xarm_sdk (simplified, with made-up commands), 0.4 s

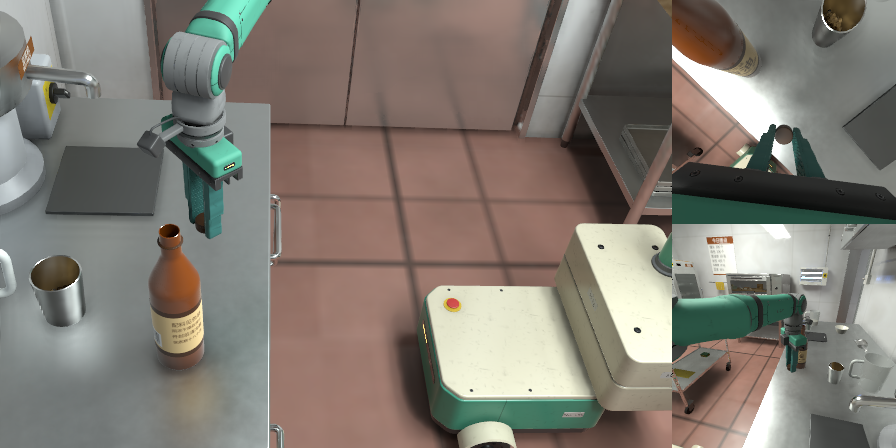R 651 315 111, 0 0 -100, 63 -78 0, 30. Camera 572 1149 911, -10 -72 -69, -99 6 8
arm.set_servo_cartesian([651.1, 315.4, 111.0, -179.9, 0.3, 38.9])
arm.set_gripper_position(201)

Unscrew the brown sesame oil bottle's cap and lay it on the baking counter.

arm.set_servo_cartesian([650.9, 315.0, 32.3, -179.9, 0.0, 36.0])
arm.set_gripper_position(0)
